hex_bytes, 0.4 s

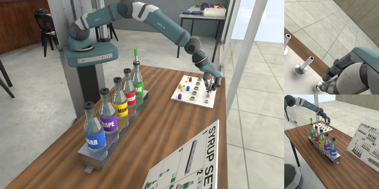R 342 442 754, 0 100 0, 93 0 -38, 1, tips 16 39 124, 24 55 125, 6 55 125. Base. Camera 506, 0 54 84, 100 1 0

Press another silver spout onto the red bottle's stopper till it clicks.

6155995387F78038AAFFF7FA80D7FF7FA7EF7F7800800800800800800
